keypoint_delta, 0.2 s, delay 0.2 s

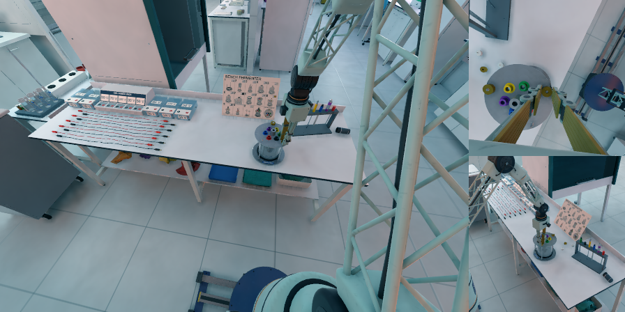R 272 657 655, 1 100 0, 11 0 -99, 29. Base. Camera 865, 0 78 63, 100 0 0

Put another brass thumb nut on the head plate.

R500500500521500478479500522 B500500500
